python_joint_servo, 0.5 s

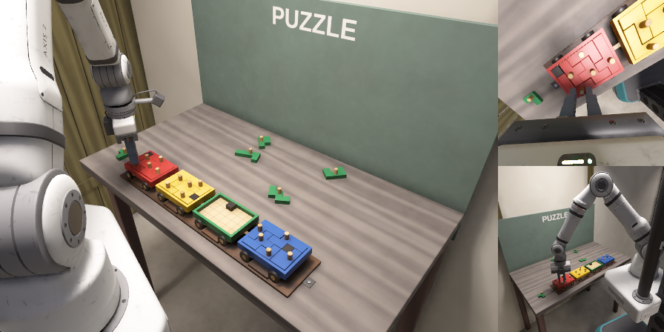R joints -62 36 116 0 28 78, 283 418 71, 0 0 -100, -27 -96 0, 16. Torso joints 434. Base. Camera 115 -399 589, 43 69 -58, 84 -55 -3
arm.servo_j([-1.081, 0.628, 2.021, -0.002, 0.495, 1.354])
arm.gripper.move(0.016)
torso.move(0.434)
base.move(0.000, 0.000, 0.000)

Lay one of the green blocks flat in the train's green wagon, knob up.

arm.servo_j([-1.147, 0.760, 1.730, 0.010, 0.658, 1.056])
arm.gripper.move(0.025)
